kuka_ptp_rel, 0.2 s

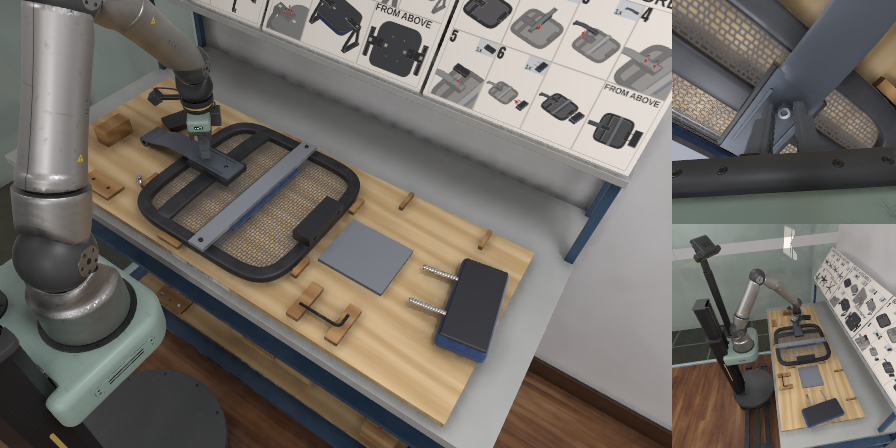R joints -21 26 -5 115 4 39 61, 479 131 828, 0 0 -100, 74 67 0, 18. Torso joints 431. Base. Camera -154 -607 1628, 58 34 -74, 55 -83 5

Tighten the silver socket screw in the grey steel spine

PTP_REL {A1 4.97, A2 -0.06, A3 6.04, A4 0.02, A5 -4.30, A6 -0.09, A7 -22.20}
